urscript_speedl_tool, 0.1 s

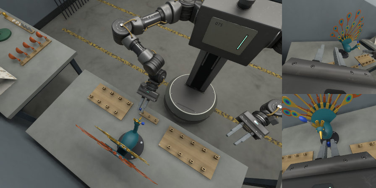R -32 815 303, -44 52 -73, -85 1 53, 13. L 357 684 120, -83 20 -53, -54 0 84, 30. Base. Camera 1031, -3 90 44, 100 4 0

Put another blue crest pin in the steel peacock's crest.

speedl(in_tool([0.205, -0.035, -0.005, 0.00, 0.00, 0.00]), a=5) # right
rq_move(235) # right
speedl(in_tool([0.000, 0.000, 0.000, 0.00, 0.00, 0.00]), a=5) # left
rq_move(184) # left
set_base([0.000, 0.000, 0.00])
